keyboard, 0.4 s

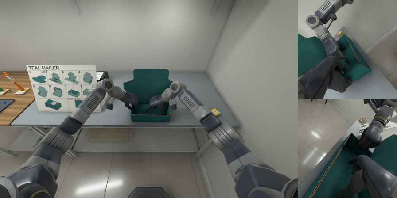R 40 584 465, -1 100 8, -100 -1 3, 74, tips 16 -16 121, 15 103 124, 6 43 74, -10 40 66, -22 39 59. L -97 551 461, 5 99 14, -100 5 -4, 0, tips 14 -33 123, 17 -51 125, 7 -45 62, -10 -43 56, -22 -42 50. Base. Camera 1396, 0 71 71, 100 0 0

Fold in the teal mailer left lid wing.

R> f7 j1 x12 thumb 0 3 1 index 1 1 0 L> z4 thumb -4 31 12 index -6 -32 17
